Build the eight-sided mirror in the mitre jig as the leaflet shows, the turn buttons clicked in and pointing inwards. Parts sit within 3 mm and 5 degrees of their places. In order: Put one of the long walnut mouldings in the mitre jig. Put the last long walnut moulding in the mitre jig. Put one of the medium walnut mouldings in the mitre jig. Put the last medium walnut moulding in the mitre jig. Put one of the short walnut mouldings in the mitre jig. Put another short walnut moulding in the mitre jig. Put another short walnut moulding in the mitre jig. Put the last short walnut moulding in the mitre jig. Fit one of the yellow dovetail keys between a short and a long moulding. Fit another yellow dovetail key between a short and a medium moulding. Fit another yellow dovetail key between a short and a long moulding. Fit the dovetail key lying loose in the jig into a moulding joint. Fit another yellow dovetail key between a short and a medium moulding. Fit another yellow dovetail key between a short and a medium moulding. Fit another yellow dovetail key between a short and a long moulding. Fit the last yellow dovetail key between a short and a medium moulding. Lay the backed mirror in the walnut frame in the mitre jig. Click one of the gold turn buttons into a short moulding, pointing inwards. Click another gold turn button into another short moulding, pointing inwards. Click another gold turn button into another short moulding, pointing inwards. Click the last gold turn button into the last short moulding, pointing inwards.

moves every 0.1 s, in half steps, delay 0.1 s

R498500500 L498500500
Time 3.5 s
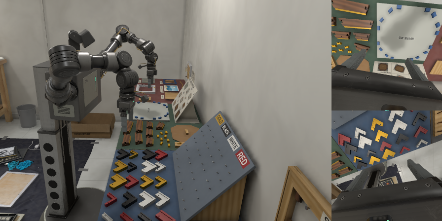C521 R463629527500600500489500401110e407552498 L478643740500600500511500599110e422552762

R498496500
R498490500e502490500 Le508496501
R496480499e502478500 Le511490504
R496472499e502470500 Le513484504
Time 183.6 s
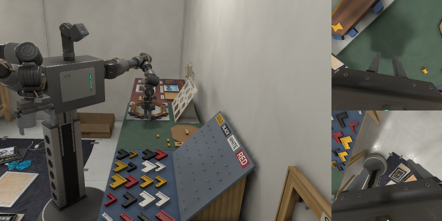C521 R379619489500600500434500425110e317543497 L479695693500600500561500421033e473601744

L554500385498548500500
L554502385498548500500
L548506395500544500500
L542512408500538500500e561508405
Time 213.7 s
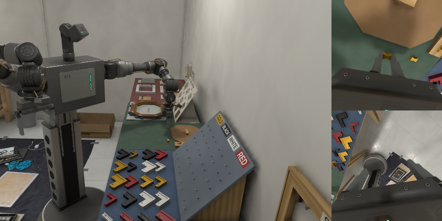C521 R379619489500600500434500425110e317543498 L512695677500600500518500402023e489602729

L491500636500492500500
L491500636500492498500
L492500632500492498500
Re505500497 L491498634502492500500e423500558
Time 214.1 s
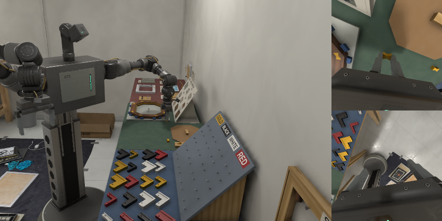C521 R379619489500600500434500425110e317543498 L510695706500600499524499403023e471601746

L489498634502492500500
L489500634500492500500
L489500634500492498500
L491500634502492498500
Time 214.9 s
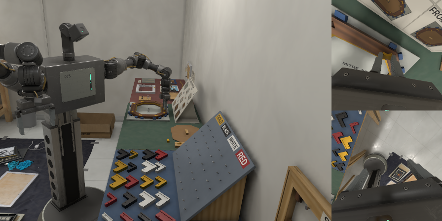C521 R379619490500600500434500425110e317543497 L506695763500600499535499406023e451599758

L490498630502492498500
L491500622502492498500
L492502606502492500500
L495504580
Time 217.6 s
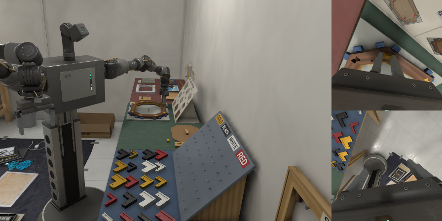C521 R379619489500600500434500425110e317543497 L504700796500600500542500409023e463604752

hold
L497500495
hold
hold
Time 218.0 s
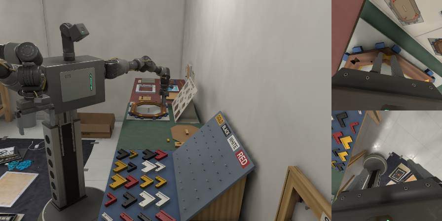C521 R379619489500600500434500425110e317543497 L504700796500600500542500409023e463604751

hold
L496496497500500500510
hold
hold
hold
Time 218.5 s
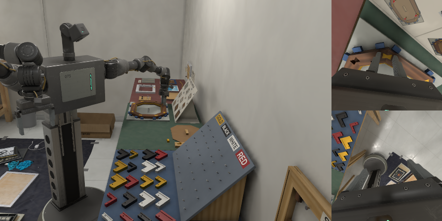C521 R379619489500600500434500425110e317543497 L504700796500600500542500409033e463604751

L497494495
L497488495
L495476493
L494458487
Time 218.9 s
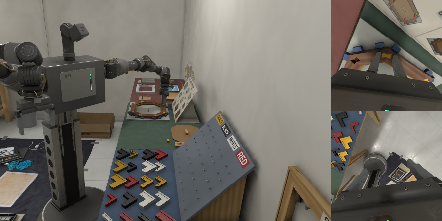C521 R379619489500600500434500425110e317543497 L504698796500600500542500409033e463603752

L494450466e471476517
L492454430
L492466405
L494480406
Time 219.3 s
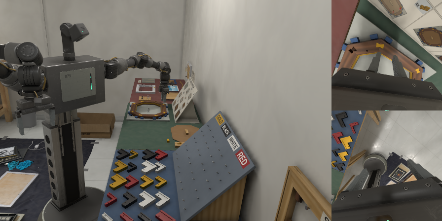C521 R379619489500600500434500425110e317543497 L504689784500600500542500409033e451597758

L497494422e480492509
L499500445e496490501
L497502467e502494498
L496500485e504496499
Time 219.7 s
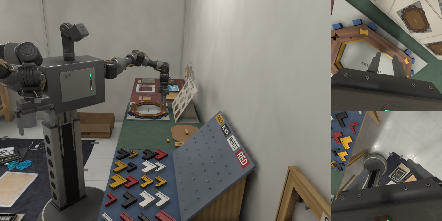C521 R379619489500600500434500425110e317544497 L504688772500600500542500409033e448595759

Le507500497
L496500497
hold
B500500504
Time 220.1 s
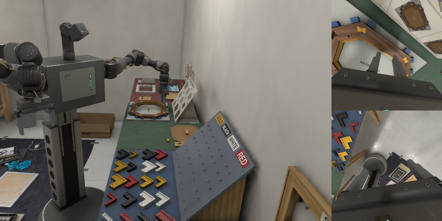C521 R379619489500600500434500425110e317543497 L503688771500600500542500409033e448594759

B500500517
B500500536
R500500502 L495500503 B500500552
L495502505 B500500558
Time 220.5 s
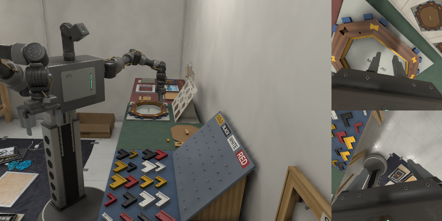C521 R392620491500600500440500420110e329543494 L490688783500600500550500413033e436594767

R501498504 B500500555
B501500543
R496500501 B501500526
R492502497 L499496496
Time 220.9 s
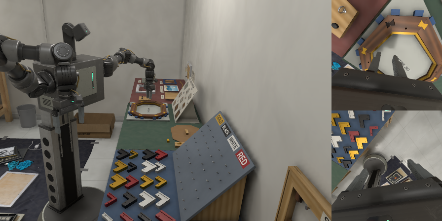C521 R410619498500600500451499413110e348543492 L470689801500600499561499420033e418595776

L502494490
L500492490
hold
R498500500
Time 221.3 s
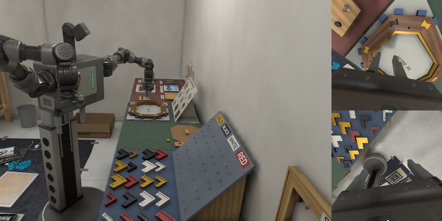C521 R410620497500600500451500413110e348543492 L470688799500600500560500420033e418594776

hold
hold
hold
hold
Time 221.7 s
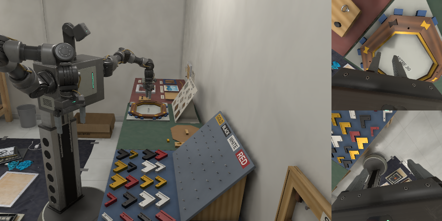C521 R410619498500600500451500413110e348543492 L470689800500600500560500420033e419595776

hold
R497504493 L500496486
L504496474500502500500
L510498451500506500500
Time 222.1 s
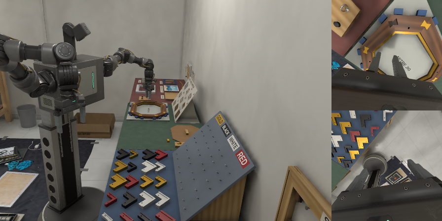C521 R410619497500600500451500413110e348543492 L471689798500600500560500420033e418594776

L517502426500508500500
L525504401500510500500
L530504383500512500500e527496494
L532504372500512500500
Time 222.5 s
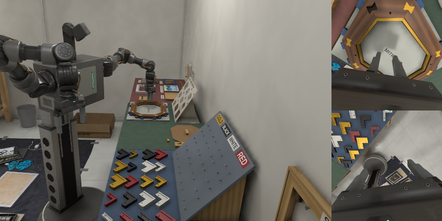C521 R410619498500600500451500413110e348543492 L477689778500600500554500416033e421594775

L530504369500512500500
L533502368498512500500
L533504366498514500500
L533504368498514500500
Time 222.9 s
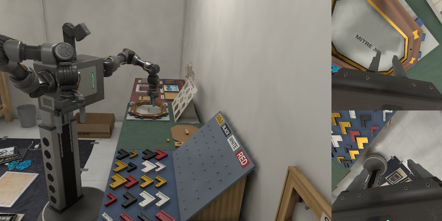C521 R410619497500600500451500413110e348543492 L484690751500600500546500411033e433596772

L532504372500512500500
L532504372500512500500
L532506373498514500500
L532506373498514500500
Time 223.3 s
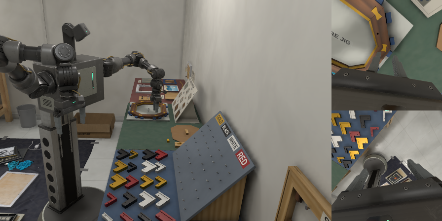C521 R410620497500600500451500413110e348543492 L491691723501600500537500407033e452600764

L531506375500512500500e605518429
L532504370500514500500e603514416
L535502368500514500500e599508407
L532504370500512500500
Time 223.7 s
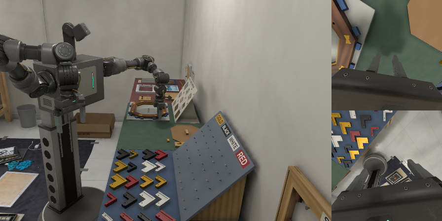C521 R410619497500600500451500413110e348543492 L499693696500600500528500404033e473603747

L532502372500512500500e585496391
L532504373498514500500e579490382
L534502374498514500500e567490380
L530504371500512500500e558488372
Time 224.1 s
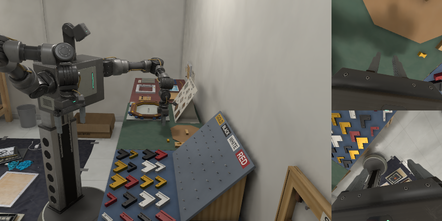C521 R410619497500600500451500413110e348543492 L506693670500600500519500402033e490602723

L530508373500512500500e548492370
L527512389500512498500
L522520408498510498500
L513526445498506500500
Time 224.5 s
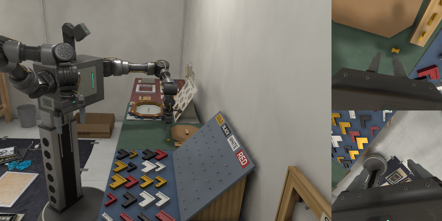C521 R410620497500600500451500413110e348543492 L512696645500600500511500401033e498602699

L506526477
L501516494
hold
hold
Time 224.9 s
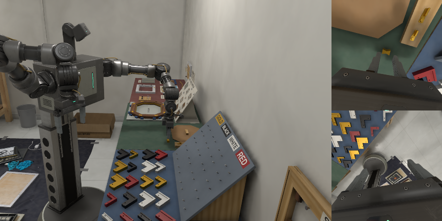C521 R410619497500600500451500413110e348543492 L513700642500600500510500400033e498604695

hold
L498500502
hold
L499502506
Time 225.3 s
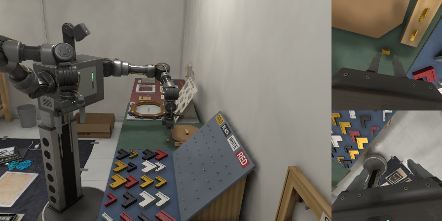C521 R410619497500600500451500413110e348543492 L513700642500600500510500400033e498604696

hold
L499500504
hold
hold
L498514502
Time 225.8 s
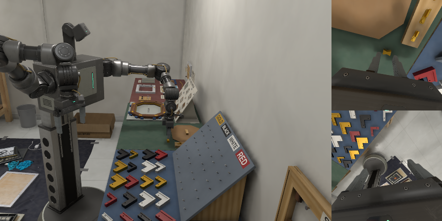C521 R410619497500600500451500413110e348543492 L513700643500600500510500400033e498605696

L500526502
L500532500
L498528500
L498516500
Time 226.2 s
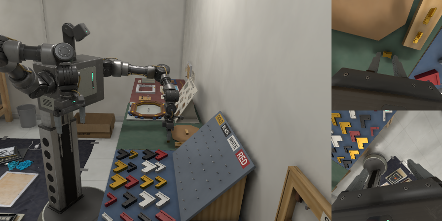C521 R410619497500600500451500413110e348543492 L514705643500600500510500400033e498608695

hold
L498500500
hold
L498500502500502500487
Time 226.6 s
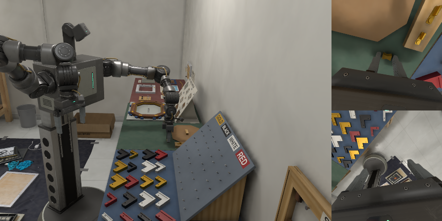C521 R410619497500600500451500413110e348543492 L514707643500600500510500400033e498609695

hold
hold
hold
L498498500
L498492500
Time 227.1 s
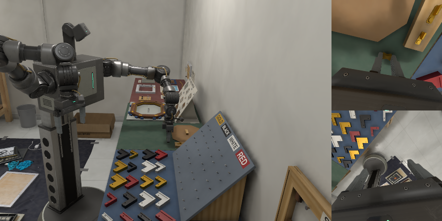C521 R410619497500600500451500413110e348543492 L514707643500600500509500400023e498609695

L498482502500498498500
L496464510500492500500
L494450525500482500500
L489448563500456500500
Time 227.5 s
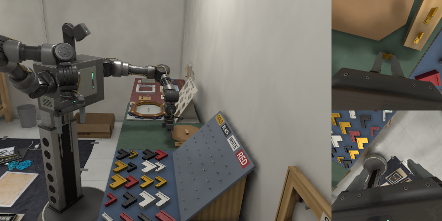C521 R410619497500600500451500413110e348543492 L513701644500600499513499401023e498605699

L483460603500428500500e477478600
R497498504 L479478626500410500500e466488614
L478494632500404502500e456500614
L475502636500402502500e446502617
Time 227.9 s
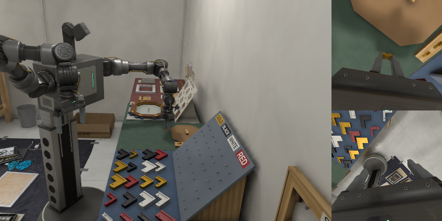C521 R410619497500600500451500413110e348543492 L510694665501600500561499421023e490602722

L477500636500402500500
L475500634502404500500
L475498634502402500500
L477500634500402500500
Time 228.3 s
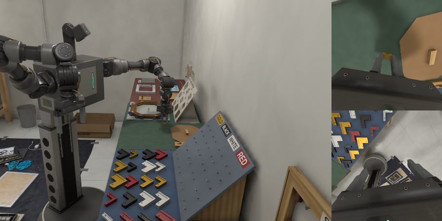C521 R410619497500600500451500413110e348543492 L505695694500600500598500481023e475602745

L477500634500404500500
L477500634500404500500
L477500634500402500500
L478500632500404500500
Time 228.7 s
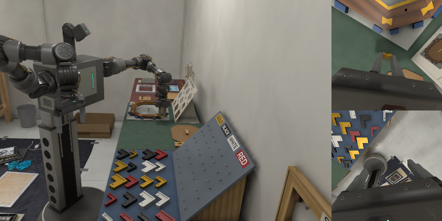C521 R410619497500600500451500413110e348543492 L501695722500600500587500550023e457601761

L478498632502404500500
L478498632502404500500
L475500634500402500500e442498529
L478500632500404500500e452504520
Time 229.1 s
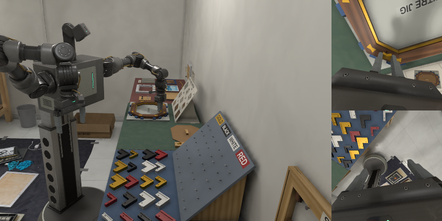C521 R410619497500600500451500413110e348543492 L496695751499600500533500594023e442600769

L477500634500402498500e460504518
L478500632502404498500e472504509
L478500632502404500500
L477500634502404500500
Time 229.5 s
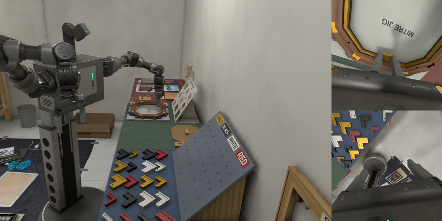C521 R410619497500600500451500413110e348543492 L491695779500600500463500593023e436601771

L478500628502406500500
L479500614502414500500
L484502597502428500500
L489506563502454500500
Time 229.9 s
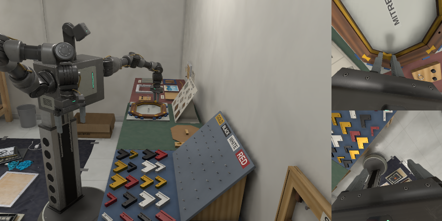C521 R410619498500600500451500413110e348543492 L487696805500600499413500550023e443602768

L496506534502474498500
L496504511
L496498501502498500500
hold
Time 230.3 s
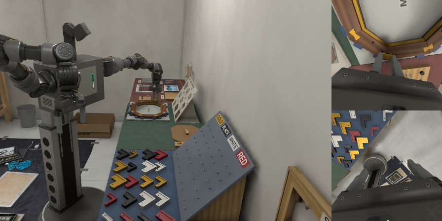C521 R410619497500600500451500413110e348543492 L486697813500600500406500534023e447603766

L499498496500500500500
L499500496
L503502496
L505502497
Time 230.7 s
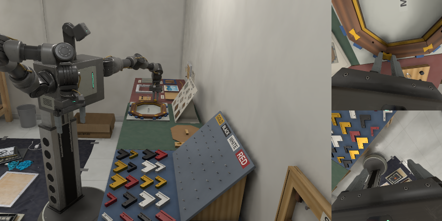C521 R410619498500600500451500413110e348543492 L486697812500600500406500534023e448603766

L503502494
L501502494
L497502495
L497504495
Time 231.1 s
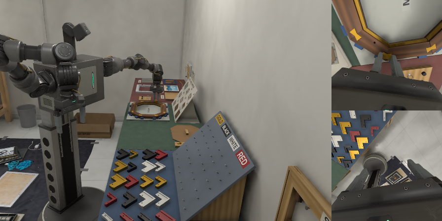C521 R410619497500600500451500413110e348543492 L487698812500600500406500534023e449604765

L496504497
L496504497
L496504497
L496504497e502494500
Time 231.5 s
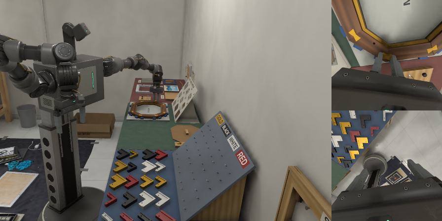C521 R410619498500600500451500413110e348543492 L487700812500600500406500534023e449604765

hold
hold
hold
hold
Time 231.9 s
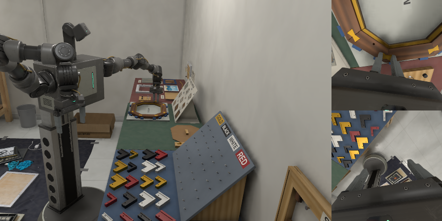C521 R410619498500600500451500413110e348543492 L487700812500600500406500534023e449603766

hold
hold
L497496493
L497494491
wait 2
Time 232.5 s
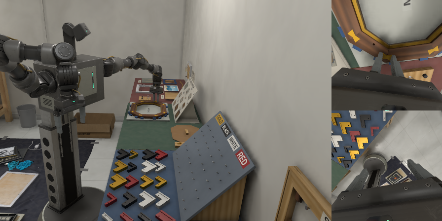C521 R410619498500600500451500413110e348543492 L487700812500600500406500534023e448603766

L496498497500500500510
hold
hold
hold
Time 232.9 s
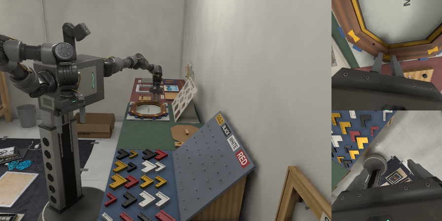C521 R410619498500600500451500413110e348543492 L487700812500600500406500534032e448603766

hold
L499492496
L499484496
L497470495
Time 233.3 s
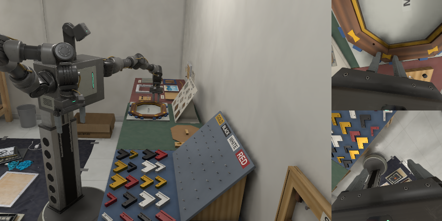C521 R410619498500600500451500413110e348543492 L487699812500600500406500534033e448602766

L495452491
L491448472500502500500
L482456448
L483470442500504500500
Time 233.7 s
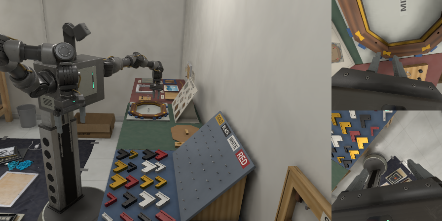C521 R410619498500600500451500413110e348543492 L486691808500600500406500535033e440598770

L487486455
L493498472498502500500
L496502487
hold
